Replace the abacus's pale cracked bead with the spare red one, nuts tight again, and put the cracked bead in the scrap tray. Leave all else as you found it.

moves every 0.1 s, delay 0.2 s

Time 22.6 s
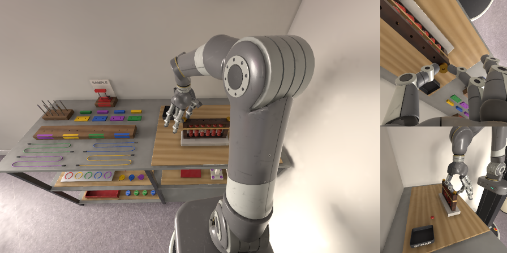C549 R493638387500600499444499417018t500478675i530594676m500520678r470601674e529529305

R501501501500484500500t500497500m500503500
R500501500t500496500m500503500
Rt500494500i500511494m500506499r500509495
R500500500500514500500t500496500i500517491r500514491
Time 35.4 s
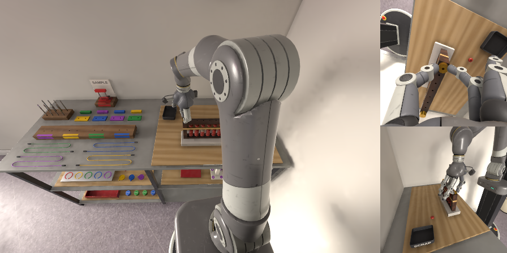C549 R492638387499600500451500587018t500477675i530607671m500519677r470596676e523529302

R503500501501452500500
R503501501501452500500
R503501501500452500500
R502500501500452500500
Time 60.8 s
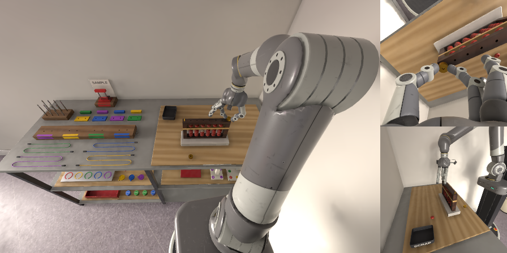C549 R551638388500600500403500523018t500477675i530595676m500519678r470605672e543527299

R500500499500452500500t500510497m500485495
R500500499500452500500t500505499m500493498r500501499
R501500499500452500500t500500499m500501500r500501500
R501500499500461500500t500499500m500502500
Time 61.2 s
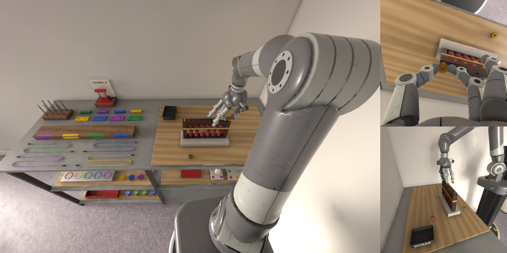C549 R551638388500600500409500459018t500477675i530595676m500519678r470605672e545528299

R500501499500480500500t500497500m500503500r500502499
Rt500496500m500503500
Rt500495500i500510495m500506500r500507496
R500500501500510500500t500495500i500520489r500511492
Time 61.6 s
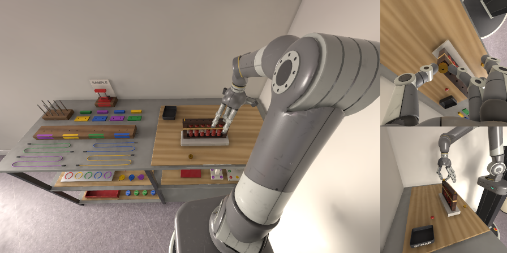C549 R551638388500600500436500423024t500474676i530595676m500521678r470606672e546528299

R500499501500529500500t500498500i500518490m500504500r500508494
R500499500500544500500i500515490r500512491
R499500500500548500500i500512491
R500500500500548499500i500510492r500509493
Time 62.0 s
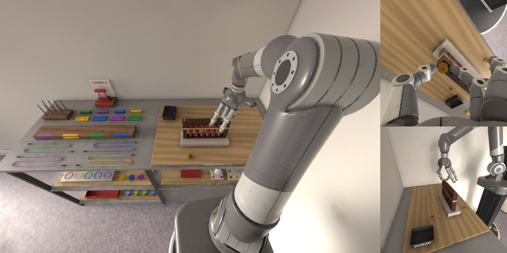C549 R551638388500600500416500445033t500470676i530612666m500527678r470612668e545528299

R500500500500548500500i500507494
R500500500500548500500r500505496
R500499501500549500500r500505496
R500499501500548500500
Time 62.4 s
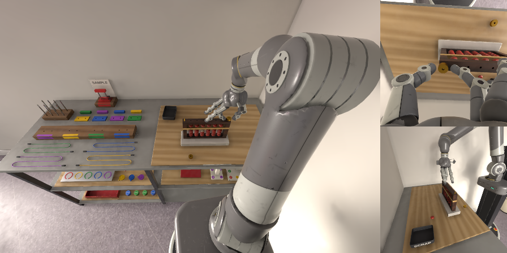C549 R551638388500600500401500517034t500470676i530623658m500527678r470621661e543527299

R500500500500548500500i500501500
R500500500500548500500
R500500500500548500500
R500500500500548500500
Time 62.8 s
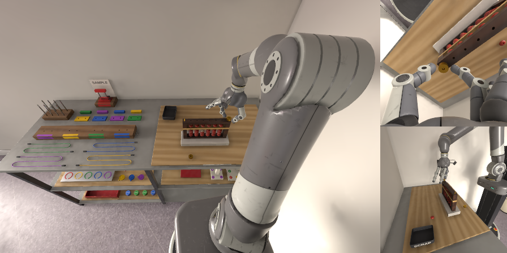C549 R551638388500600500440500580034t500470676i530625656m500527678r470624657e541527300

R500500500500548500500
R501500501500548500500
R501500501500548500500
R500500500500548500500
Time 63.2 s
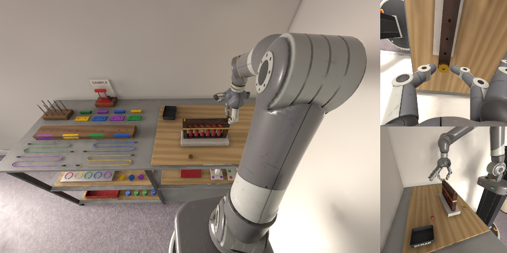C549 R552638389500600500520500598034t500470676i530625657m500527678r470625657e539528300

R500500499500548500500
R501500499500548500500
R500500500500548500500e500499500
R500500500500548500500
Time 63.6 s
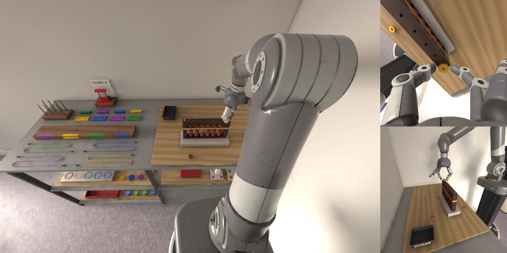C549 R552638389500600500576500565034t500470676i530625657m500527678r470625657e537528300

R501500500500548500500
R500500500500548500500
R500500499500548499500
R500500499500548499500
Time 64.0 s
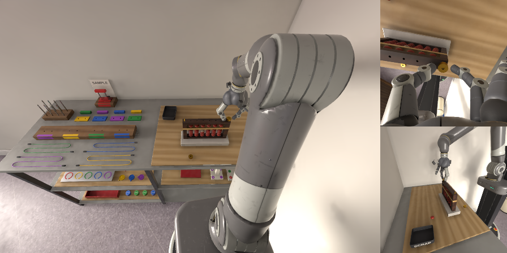C549 R552639389500600500600500496034t500470676i530625657m500527678r470625657e536528301

R500499499500548500500
R500500500500548500500t500504500m500496500
R500500500500548500500t500505500m500495500
R499500500500548500500
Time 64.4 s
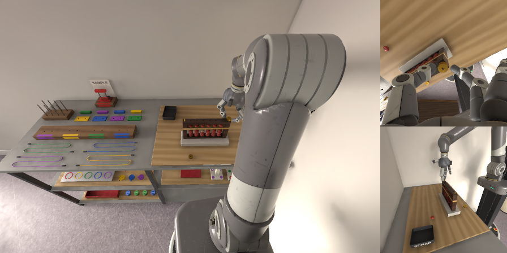C549 R552639388500600500563500423033t500470676i530625657m500527678r470625657e534528301

R499500499500548500500t500505500m500495500
R500500499500548500500t500505500m500496500
R500500500500535500500t500502499m500497499r500499501
R500500500500515500500t500505498i500497503m500493497r500496504
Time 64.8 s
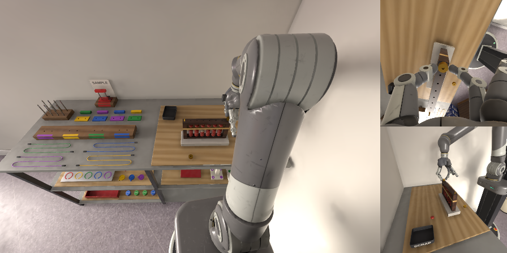C549 R552639388500600500503500400023t500475676i530625657m500521678r470625657e532528301

Rt500509497i500493506m500487495r500493506
Rt500510496i500491508m500485494r500492506
Rt500511496i500492507m500484494r500490508
R501499500500487500500t500511496i500492506r500493505
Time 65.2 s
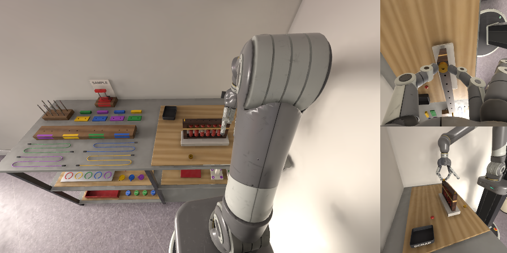C549 R551639388500600500480500402019t500476675i530619662m500519677r470617664e531528301

R501499500500467500500i500492506r500496503
R501499500500454500500i500494504
R501499500500451500500i500495504r500497502
R501500500500452500500i500497502r500498501
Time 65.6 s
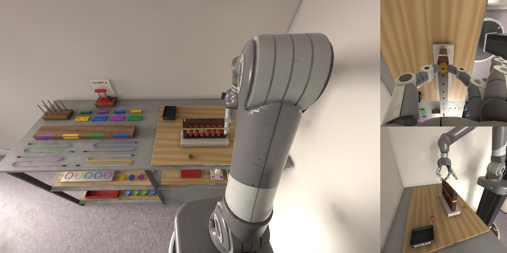C549 R552639388500600500514500401018t500477675i530611668m500519677r470610669e532528301

R500500500500452500500i500497502
R500499500500452500500r500499500
R500499500500452500500r500497502
R500500500500451500500r500495503
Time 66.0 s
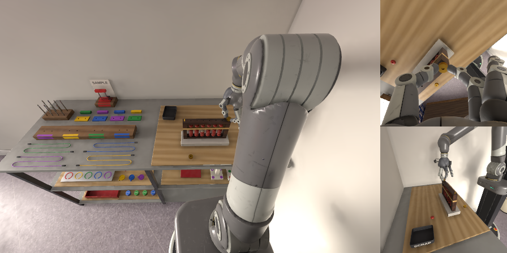C549 R552639388500600500578500437018t500477675i530607671m500519677r470607671e534528301

R500500500500451500500
R500499500500452500500
R499499500500452500500
R499500500500452501500
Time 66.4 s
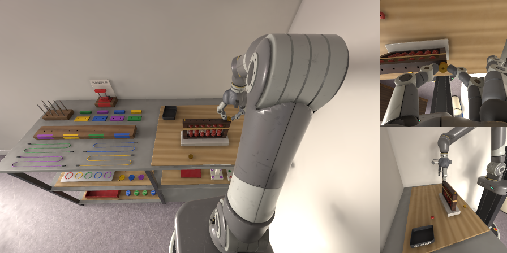C549 R552639388500600500600500508018t500477675i530606672m500519677r470603673e536528300

R499500500500452501500
R499500500500452500500
R499500500500452500500
R499500500500451500500
